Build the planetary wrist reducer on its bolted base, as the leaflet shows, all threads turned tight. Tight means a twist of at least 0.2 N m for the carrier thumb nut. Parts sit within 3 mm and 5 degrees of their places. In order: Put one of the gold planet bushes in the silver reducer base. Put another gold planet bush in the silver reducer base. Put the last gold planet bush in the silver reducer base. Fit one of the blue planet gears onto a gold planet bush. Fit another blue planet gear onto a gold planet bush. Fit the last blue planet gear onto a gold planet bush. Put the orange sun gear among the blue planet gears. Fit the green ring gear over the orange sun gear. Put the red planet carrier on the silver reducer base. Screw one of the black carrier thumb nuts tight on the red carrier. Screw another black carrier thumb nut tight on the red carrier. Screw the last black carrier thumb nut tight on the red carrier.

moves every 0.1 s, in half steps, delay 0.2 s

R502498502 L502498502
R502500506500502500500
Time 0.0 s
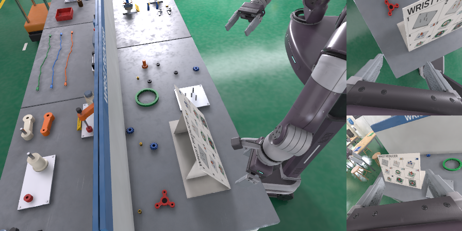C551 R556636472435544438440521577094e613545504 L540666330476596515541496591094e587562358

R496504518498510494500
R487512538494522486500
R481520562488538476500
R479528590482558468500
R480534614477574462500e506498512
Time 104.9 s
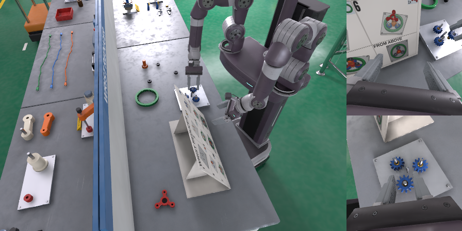C551 R515734486495574433400500506040e530623525 L537719428434571526536500593094e588611422

hold
R500500497
R499500494
R503502500
R505502507
R502502507
R496502499
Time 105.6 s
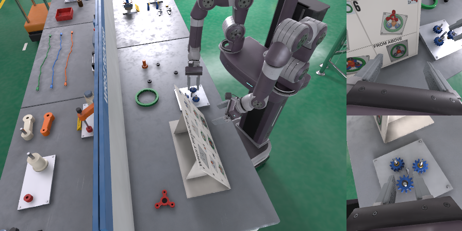C551 R515734486495574433400500507040e530623525 L537719428434570526536500593094e588611422

R498500496
R507500498
R506500502
R499500504
R498504503
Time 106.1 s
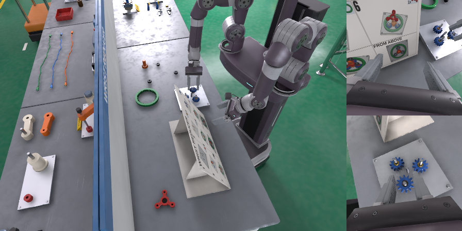C551 R515734486495575434400500507040e531623525 L537719428434571526536500593094e588611422

R500508500
R501510498
R503510500
hold
R502510501
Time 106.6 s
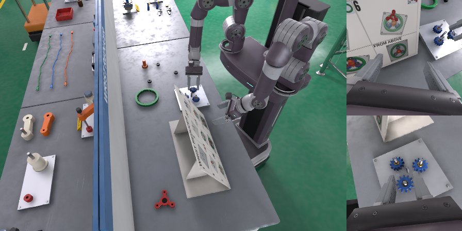C551 R515734486495574433400499507040e530623525 L537719428434570526536500593094e588611422

R500512500
hold
hold
hold
R501510498
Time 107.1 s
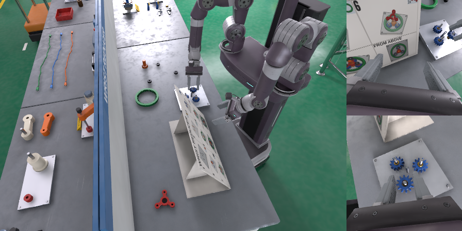C551 R515734486495574433400499507040e530624526 L537719428434570526536500593094e588611422

R504506495
R504504495
R503502502
R501502506
R498500499
R498502496
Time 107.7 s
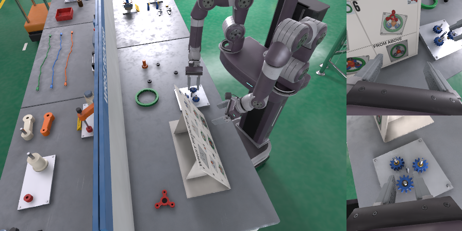C551 R515734486495574433400499507040e530623525 L537719428434570526536500593094e588611422

R503500500
R506500502
R499502502
R496504502
R497508500
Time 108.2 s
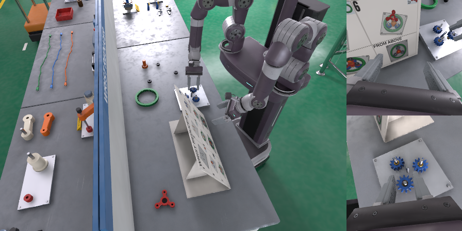C551 R515734486495574433400499507040e530623525 L537719428434571526536500593094e588611422

R501510498
R503512500
R503514500
R502514501
R500514500
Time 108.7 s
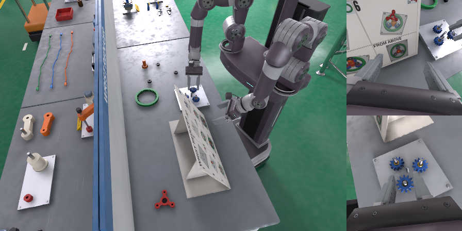C551 R515734486495574433400499507040e530624526 L537719428434570526536500593094e588611422

hold
hold
hold
hold
R501510498
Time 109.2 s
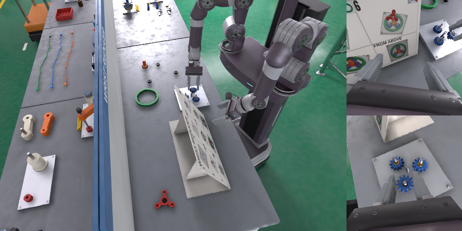C551 R515735486495574433400499507040e530624526 L537719428434570526536500593094e588611422

hold
R500500500500500500500
hold
R503498500501500498510
R503498500501500498507
hold
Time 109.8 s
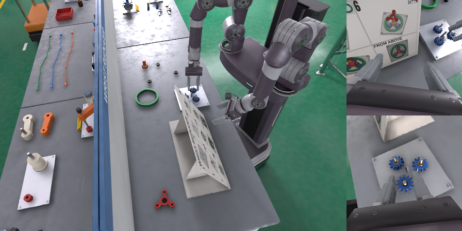C551 R515735486495574433400500507040e529624526 L537719428434570526536500593094e588611422

hold
hold
hold
R500498500
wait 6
R501500498
hold
hold
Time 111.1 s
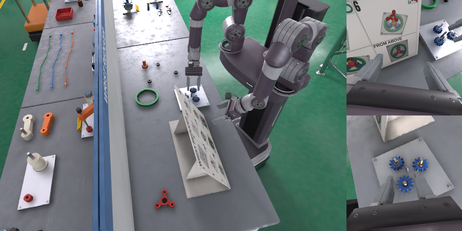C551 R515735486496574433400500507047e529624525 L537719428434570526536500593094e588611422

hold
R500492503514500501500 Le509504507
R499484504527500501500
R502482504531500499500
R503486502532500498473
R503492502532500498500
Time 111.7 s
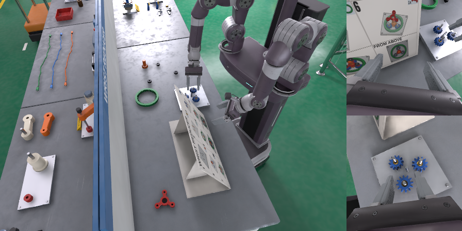C551 R515734486496581441400499507047e532620522 L537719428434570526536500593094e589612423

R500498503532500498500
R500502503532500498500
R502504504532500498500
R502504504532500498500
R500502503530500498500
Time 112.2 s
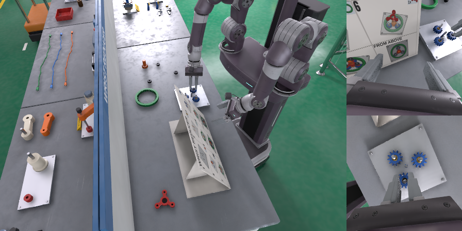C551 R515732487497595468400499507020e534611513 L537719428434570526536500593094e589612423

R500502503524500499500
R500500503520500501500
R499498502518500499500
R500502503514500498500
R502508501508500499500
